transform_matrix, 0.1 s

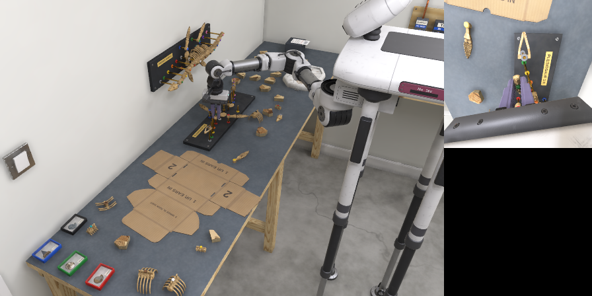R 752 0 134, -1 0 -100, 97 25 -1, 12. Base. Camera 39 1315 1062, 37 -71 -60, -89 -46 -1
matrix: -0.253 0.967 -0.011 0.752 0.967 0.253 0.003 0.000 0.006 -0.009 -1.000 0.134; gripper: 0.012
base: 0.000 0.000 0.000

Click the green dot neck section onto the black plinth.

matrix: -0.244 0.970 -0.003 0.768 0.970 0.244 0.006 0.015 0.006 -0.002 -1.000 0.128; gripper: 0.000
